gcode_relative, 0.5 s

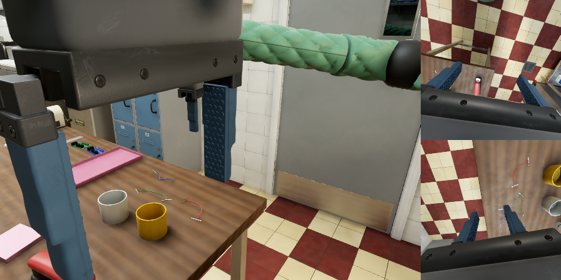R 914 -220 991, -1 0 -100, -13 99 0, 50. L 612 194 1110, 0 0 -100, 0 100 0, 110. Camera 495 298 1210, 56 -74 -37, -80 -60 -1

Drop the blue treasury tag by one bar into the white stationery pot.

T1 G91 G1 X58.2 Y26.2 Z-88.4 A0.0 B0.1 C1.6 S49.9
T2 G91 G1 X0.2 Y1.0 Z-0.3
